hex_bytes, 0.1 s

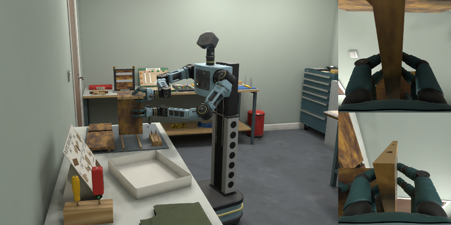R -238 440 2234, -99 6 -10, -6 -100 -4, 9, tips 19 -16 128, 19 9 131, -19 10 131, -19 -16 129. L -252 576 2291, -98 -1 -19, 19 0 -98, 8, tips 19 8 129, 19 -16 130, -19 -16 130, -19 9 131. Base. Camera 759, 0 24 97, 100 0 0

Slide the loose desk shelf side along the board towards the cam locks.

80C8167F7800800800E8E8007B781380087382980087F82980079781F800800800800800800FFF800800800800800800800800800800800800800800800
